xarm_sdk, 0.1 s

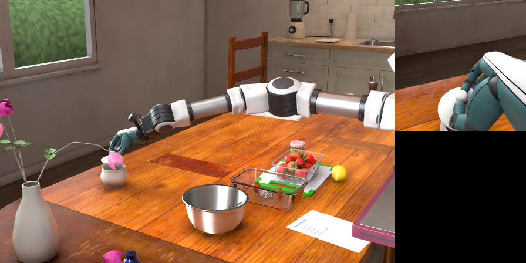R 1182 181 98, 37 48 -80, 84 -53 7, 6, tips 18 33 106, 18 63 108, 7 45 63, -10 43 56. Camera 102 1327 643, 52 -80 -28, -84 -55 0
arm.set_servo_cartesian([1181.7, 180.5, 98.5, 175.1, -36.6, 60.6])
arm.set_gripper_position(55)
arm.move_thumb(18.1, 32.7, 106.0)
arm.move_index(17.8, 62.6, 107.6)
arm.move_middle(6.7, 45.1, 63.1)
arm.move_ring(-10.1, 43.1, 56.2)

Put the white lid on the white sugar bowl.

arm.set_servo_cartesian([1181.5, 180.8, 98.6, 174.9, -36.7, 60.7])
arm.set_gripper_position(0)
arm.move_thumb(18.8, 38.5, 103.4)
arm.move_index(18.7, 57.5, 105.5)
arm.move_middle(6.7, 45.2, 63.1)
arm.move_ring(-10.0, 42.9, 56.5)
